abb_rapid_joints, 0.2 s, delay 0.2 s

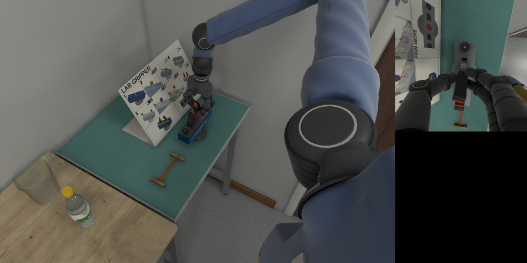R joints 68 115 -100 110 -55 -6 -63, 262 -861 144, 6 -8 -99, -84 54 -10, 15, tips 0 -20 176, 15 17 177, -15 18 178. Torso joints 915. Base. Camera 313 60 1071, -4 -65 -76, -100 5 0
MoveAbsJ [67.9,114.5,-99.8,109.6,-54.7,-5.9,-63.4], vmax, fine, tool0;
g_MoveTo 14.9;
Set_thumb [0.0,-19.7,176.2];
Set_index [15.2,17.1,177.1];
Set_middle [-15.2,18.3,178.3];
Set_torso [915.3];
Set_base [0.0,0.0,0.0];

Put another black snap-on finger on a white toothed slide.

MoveAbsJ [65.4,113.6,-98.7,105.8,-55.3,-1.3,-76.1], vmax, fine, tool0;
g_MoveTo 0.0;
Set_thumb [0.0,-16.7,175.2];
Set_index [15.2,17.5,177.1];
Set_middle [-15.2,11.3,176.1];
Set_base [-0.1,0.1,0.0];
